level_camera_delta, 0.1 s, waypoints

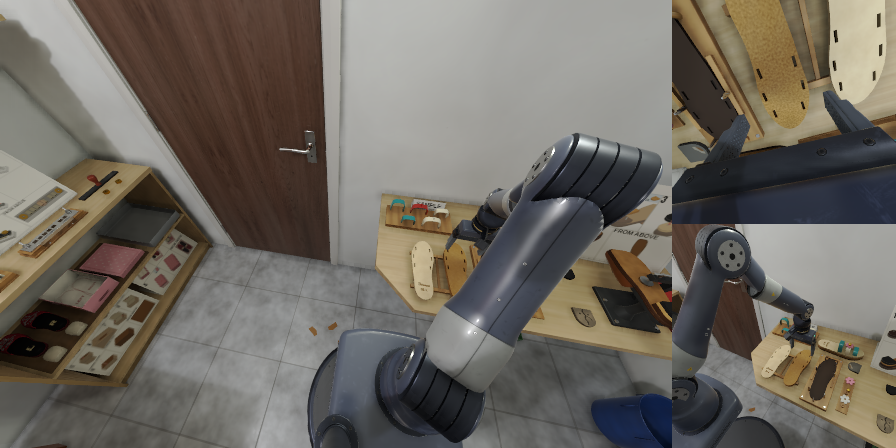R 442 663 404, 0 100 -1, -98 0 22, 95. Base. Camera 760, 0 79 61, 100 0 0

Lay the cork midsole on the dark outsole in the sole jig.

R502517501500500499500 B500500501
